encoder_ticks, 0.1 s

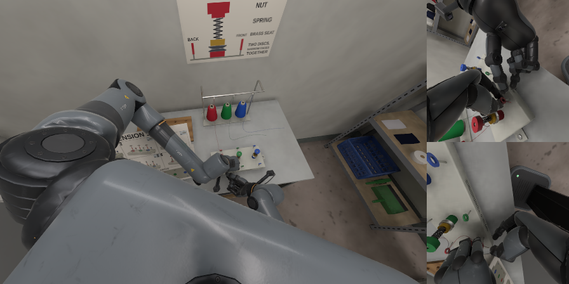R joints -22 28 -46 120 33 -54 149, 297 23 62, 30 93 -22, -26 -15 -96, 5, tips 17 32 124, 25 62 125, 6 44 75, -13 40 66. L joints 54 45 -115 119 -1 -61 59, 345 53 55, 20 38 -90, -52 82 23, 0, tips 16 -42 123, 24 -51 125, 6 -44 69, -13 -41 61. Torso joints 855. Base. Head 22 62. Camera 110 24 741, 44 17 -88, 37 -93 0
1800,2362,1527,3416,2422,1431,3746,5,17,32,124,25,62,125,6,44,75,-13,40,66,2663,2559,740,3407,2036,1349,2721,0,16,-42,123,24,-51,125,6,-44,69,-13,-41,61,855,0,0,2048,2295,2754

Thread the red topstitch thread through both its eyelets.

1825,2351,1537,3389,2497,1440,3730,4,17,31,124,25,61,125,6,44,75,-13,40,67,2664,2559,740,3406,2037,1350,2721,0,17,-45,122,23,-48,123,6,-44,70,-13,-41,62,855,0,0,2048,2295,2754
